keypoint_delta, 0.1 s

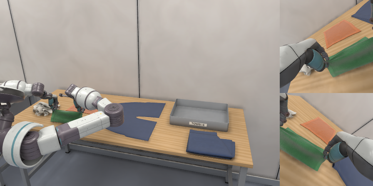R -489 887 1719, 1 100 0, 21 0 98, 0, tips 23 53 152, 30 70 155, 6 63 153. L -720 894 1780, 1 100 2, -21 2 -98, 1, tips 20 -50 151, 30 -71 153, 6 -71 154. Base. Camera 1799, -1 40 92, 100 2 0

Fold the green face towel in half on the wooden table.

R503508512498500501498500501t500511496i500487495m500499500 L500509510502500504499500496t502494498i500505498m500501500 B500500500
